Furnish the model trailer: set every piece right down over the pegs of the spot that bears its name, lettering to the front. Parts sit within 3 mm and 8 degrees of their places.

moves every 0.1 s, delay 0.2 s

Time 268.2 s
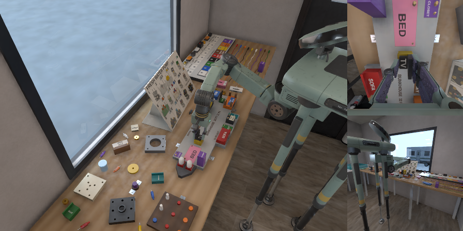C542 R531732466500600500411500545031e571678547

hold
hold
R500488500
R500474501
R503466504
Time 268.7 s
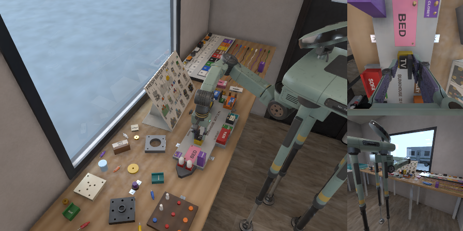C542 R531732466500600500411500545035e571678547

R508465510500500500527
R518473525500501500500
R528484540
R534494548500502499500
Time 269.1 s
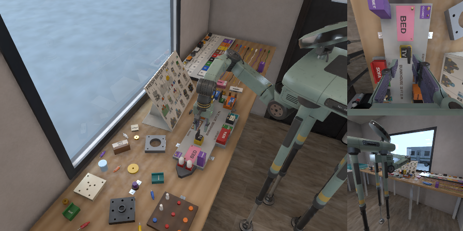C542 R534717470499600500411500545038e574672548

R536499552500502499500
R537502553500502499500e564503534
R538504554500502499500e569504529
R539504553500502499500e575501522
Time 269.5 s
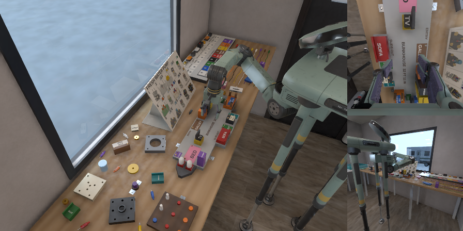C542 R548715491499600499412500548062e593674563

R538505553500502499500e577505516
R538504553501502499500e579502508
R538505554501503499500e579503500
R537504552500503499500e576499491
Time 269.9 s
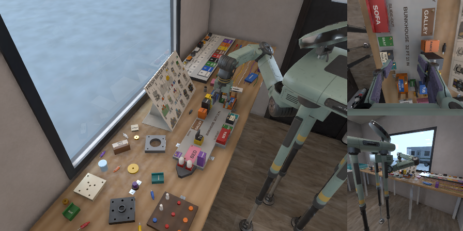C542 R564716514499600499414500550062e625675574

R537504552500502499500e574498484
R537504553501503500500e568500479
R538505553501503500500e563497473
R538504554501503499500e554499473
